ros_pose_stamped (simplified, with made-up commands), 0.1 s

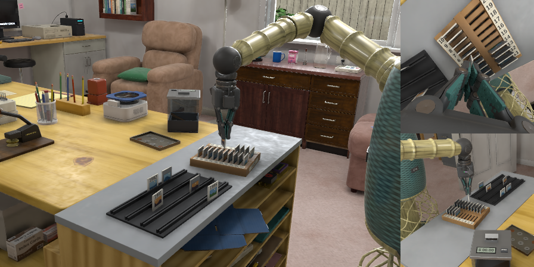R 639 -25 128, -2 0 -100, -78 -63 1, 2. Camera 123 1116 550, 44 -84 -32, -88 -48 3
pose: {position: {x: 0.6385, y: -0.0250, z: 0.1277}, orientation: {x: 0.903, y: -0.429, z: -0.009, w: 0.002}}
gripper: {position: 0.0019}

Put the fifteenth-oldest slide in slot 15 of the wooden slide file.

pose: {position: {x: 0.6467, y: -0.0865, z: 0.1185}, orientation: {x: 0.786, y: -0.618, z: -0.009, w: 0.009}}
gripper: {position: 0.0000}
